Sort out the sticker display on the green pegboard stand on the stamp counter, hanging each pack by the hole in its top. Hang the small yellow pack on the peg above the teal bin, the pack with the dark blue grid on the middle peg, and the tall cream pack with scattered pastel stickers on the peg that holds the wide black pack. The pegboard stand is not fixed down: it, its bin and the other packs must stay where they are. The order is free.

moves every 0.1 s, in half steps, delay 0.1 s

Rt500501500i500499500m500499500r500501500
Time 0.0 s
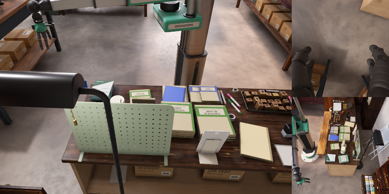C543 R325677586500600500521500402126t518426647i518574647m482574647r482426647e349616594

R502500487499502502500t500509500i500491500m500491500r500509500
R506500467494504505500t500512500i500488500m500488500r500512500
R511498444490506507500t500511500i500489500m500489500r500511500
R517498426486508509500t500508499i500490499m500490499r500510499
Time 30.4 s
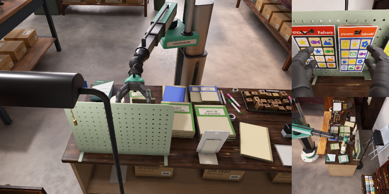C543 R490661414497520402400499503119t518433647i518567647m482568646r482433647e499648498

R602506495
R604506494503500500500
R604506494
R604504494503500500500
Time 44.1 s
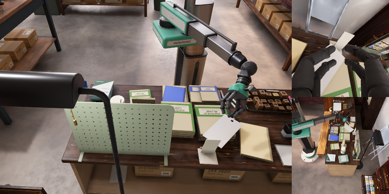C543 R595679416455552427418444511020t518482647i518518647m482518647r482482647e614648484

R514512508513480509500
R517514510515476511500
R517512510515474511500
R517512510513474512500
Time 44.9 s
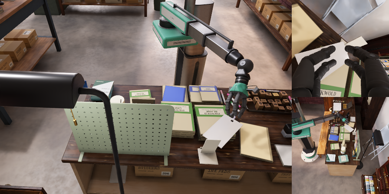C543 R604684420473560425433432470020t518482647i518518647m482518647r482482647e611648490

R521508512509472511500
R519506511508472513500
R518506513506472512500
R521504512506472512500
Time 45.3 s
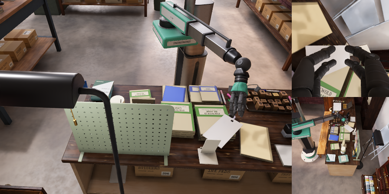C543 R608686423483563424449428453020t518482647i518518647m482518647r482482647e609648493

R519502514505472514500
R521502512502472514500
R521502512502472514500
R521502512501470513500
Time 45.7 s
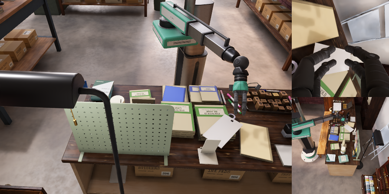C543 R613687426493564423468426442020t518482647i518518647m482518647r482482647e608648497

R519500514501470513500
R518498516498472513500
R519498514498472513500
R518496513498474513500
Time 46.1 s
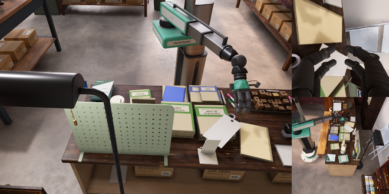C543 R618686429503563422489423437020t518482647i518518647m482518647r482482647e606648500

R516496512496476512500
R515496511496480509500
R510498507498486506500
R506498505499490504500
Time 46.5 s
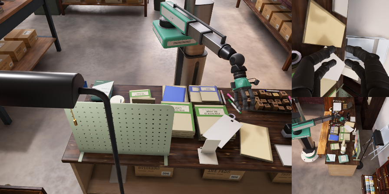C543 R621686432511562422506421439020t518482647i518518647m482518647r482482647e605648503

hold
hold
R500500500500500500500
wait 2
R500508500e500508500
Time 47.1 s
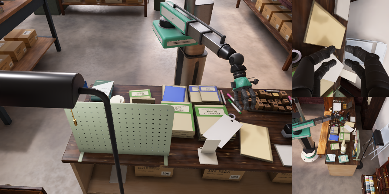C543 R622685432513561422509421439020t518482647i518518647m482518647r482482647e605648503

R500524500e500524500
R500540500e501538498
R500552500e501544496
R500558500e502544494
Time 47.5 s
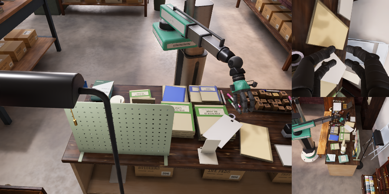C543 R622693432513562423509422439020t518482647i518518647m482518647r482482647e605655503

R498554499e501544496
R498550499e500542497
R500548500e500542500
R500546500e502542501
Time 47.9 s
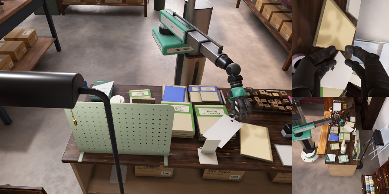C543 R622704432512563423510422438020t518482647i518518647m482518647r482482647e605665502

R500534500e499540504
R500518500e499522504
hold
hold
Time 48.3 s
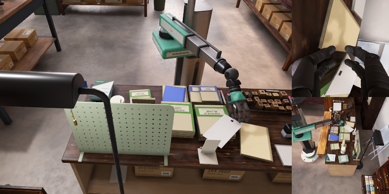C543 R622708432513561422509421439020t518482647i518518647m482518647r482482647e605670503

hold
hold
R498498499499502502500
R497496498497504500500
R495498494498504499500
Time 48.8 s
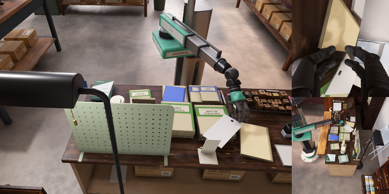C543 R622708432511561422509421440020t518482647i518518647m482518647r482482647e605670503

R493500490500506500500
R491500489500508500500
R493500490500508500500
R491500491500508500500
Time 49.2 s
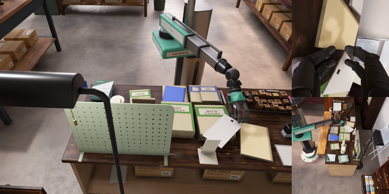C543 R620708430508561421506420440020t518482647i518518647m482518647r482482647e606670501

R493500493500506500500
R495500496500504500500
R498500499
hold
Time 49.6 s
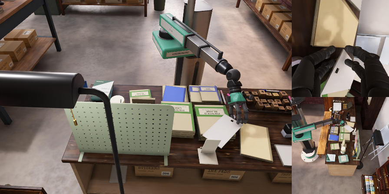C543 R619708428505561421503421439020t518482647i518518647m482518647r482482647e606670500

hold
Rm500499500r500501500
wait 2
Rm500499500r500501500
hold
Rm500499500r500501500
hold
Rm500499500r500501500
hold
Rm500499500r500501500
hold
Rm500499500r500501500
hold
Rm500498499r500502499
Rm500498499r500502499
Rm500498499r500502499
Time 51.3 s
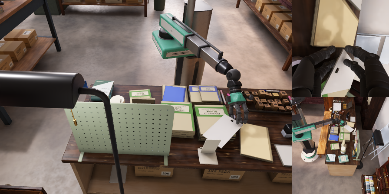C543 R619708428505561421504420439020t518482647i518518647m482514647r482486646e607670500

Rm500498499r500502500
Rm500498499r500502500
Rm500498499
Rr500502500
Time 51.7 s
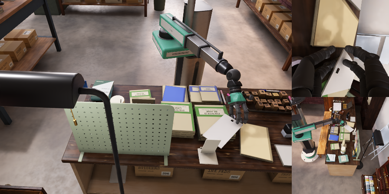C543 R619708428505561421504420439020t518482647i518518647m482512645r482488646e607670500

Rm500498500r500502499
Rr500502499
Rr500502499
Rm500498499r500502499
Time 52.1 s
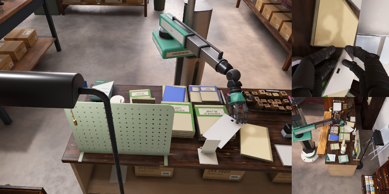C543 R619708428505561421504420439020t518482647i518518647m482511645r482490645e606670500

hold
Rm500498499r500502499
Rm500498499
Rr500502499
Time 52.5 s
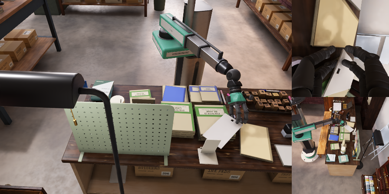C543 R619708428505561421504420439020t518482647i518518647m482510645r482490645e606670500

hold
hold
hold
hold
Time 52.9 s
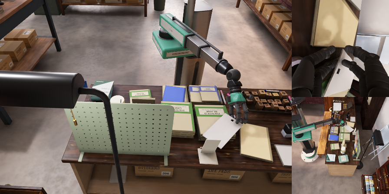C543 R619708428505561421504420439020t518482647i518518647m482510645r482490645e607670500

hold
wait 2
R500496500
R500482500e500482500
R500464500e500466500
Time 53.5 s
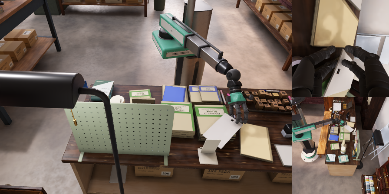C543 R619707428505561421504420439020t518482647i518518647m482510645r482490644e607669500

R500452500e499456502
R500448500e500456503
R500450500e500456503
R500460500r500502499e501458498
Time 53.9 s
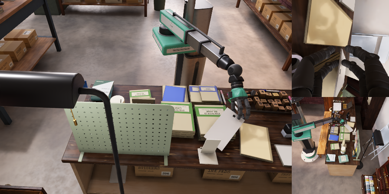C543 R619697428505560420504420440020t518482647i518518647m482509645r482491644e606659501

R500476500e500472497
hold
hold
hold
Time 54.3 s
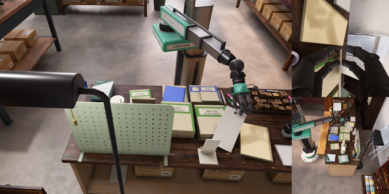C543 R619692428505561421504421439020t518482647i518518647m482509644r482492644e607655500

hold
Rm500498499r500502499
hold
hold
hold
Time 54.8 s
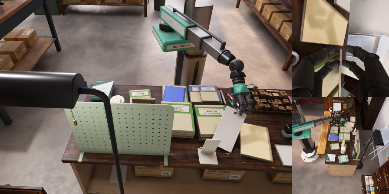C543 R619693428505561421504420439020t518482647i518518647m482509644r482492643e606655500

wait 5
R500498500
R500490500e500490500
R500478500e500478500
R500466500e500468500
R500458500e500460500
R500450500e500456503
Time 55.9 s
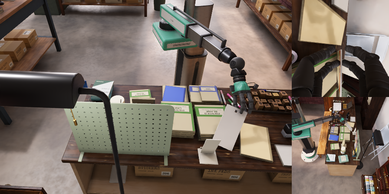C543 R619687428505561421504420439020t518482647i518518647m482509644r482492643e607649500

R500442500e500456507
R500444500e499456504
R500450500e499458502
R500450500e500458500
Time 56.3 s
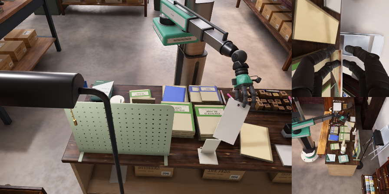C543 R619676428505559419504419441020t518482647i518518647m482509644r482492643e606638501

R500450500e500456500
R500450500e500458500
R500448500e499458502
R500450500e500456500
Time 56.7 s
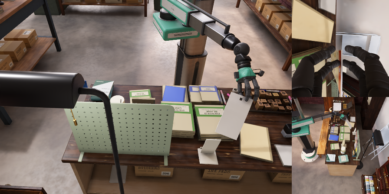C543 R619666428505559419503419441020t518482647i518518647m482509644r482492643e606628501

R500450500e500458500
R500452500e500456500
R500450500e500456500
R500452500e500456500
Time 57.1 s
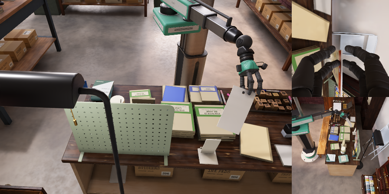C543 R619656428505559420503419441020t518482647i518518647m482509644r482492643e606618501

R500450500e500456500
R500452500e500458500
R500456500e501458498
R500466500e501462496
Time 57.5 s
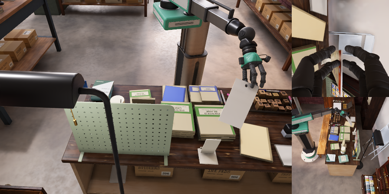C543 R619646428505560420503420441020t518482647i518518647m482509644r482492643e606608501

R500480500e500476497
hold
hold
hold
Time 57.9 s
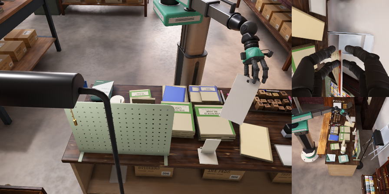C543 R619643428505561421503421439020t518482647i518518647m482509644r482492643e607605500

R500498500
hold
R498500499
R492506494504500498500
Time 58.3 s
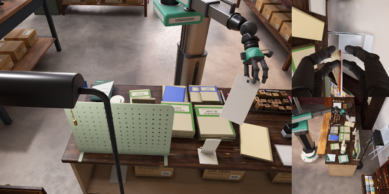C543 R619643428505560420504420440020t518482647i518518647m482509644r482492643e606605500

R485514489510500497500
R479520485514502495500
R475524480516502495500
R470528476520500492500
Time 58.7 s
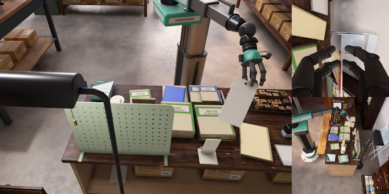C543 R615646426506566425501425434020t518482647i518518647m482509644r482492643e602605494

R467530474524498488500
R466530473525496486500
R466528473526496484500
R470524470526494482500
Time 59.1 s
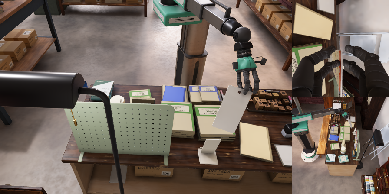C543 R608653420514577438496438422020t518482647i518518647m482509644r482492643e591605481

R471520469526492482500
R471516469523490482500
R471510469523490482500
R469508465523490482500
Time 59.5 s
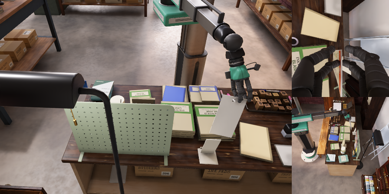C543 R602657414529584454494454411020t518482647i518518647m482509644r482492643e578605465

R462506460523490482500
R452510453527492487500
R446514448529494494500
R446514446530496500500
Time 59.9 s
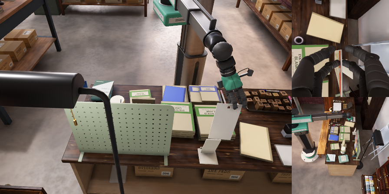C543 R593659405540588473496473404020t518482647i518518647m482509644r482492643e564605443

R446512448530498500500
R455508453527500500500
R465506457524500500500
R479502465522502501500
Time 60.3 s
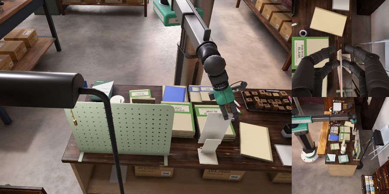C543 R582661395541591493497494400020t518482647i518518647m482509644r482492643e555605422

R487500473517502500500
R494500481512502501500
R497500488509502501500
R499500494
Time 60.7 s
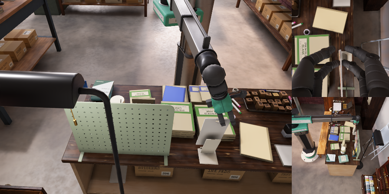C543 R580662390541591503495506400020t518482647i518518647m482509644r482492643e554605412

R500500497
hold
hold
hold
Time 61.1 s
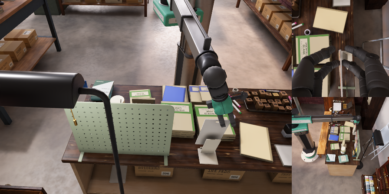C543 R580662389541591504495507400020t518482647i518518647m482509644r482492643e554605411

R500498490502500501500
R499498482503500500500
R499500482503500500500
R498500486503500500500
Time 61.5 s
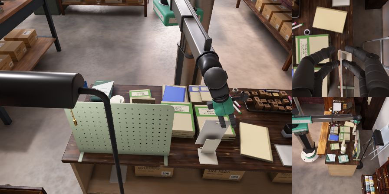C543 R580661387541591506495508400020t518482647i518518647m482509644r482492643e554605408

R500500493
hold
hold
R500502500
